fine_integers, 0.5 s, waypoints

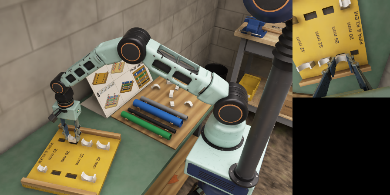R 624 157 62, 0 0 -100, 95 31 0, 37. Base. Camera -70 749 943, 38 -69 -61, -87 -50 2
62377,15743,6191,18442,25422,43,3707,0,0,0

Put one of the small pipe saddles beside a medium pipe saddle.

62439,15710,5137,18438,25420,39,2845,1,2,0
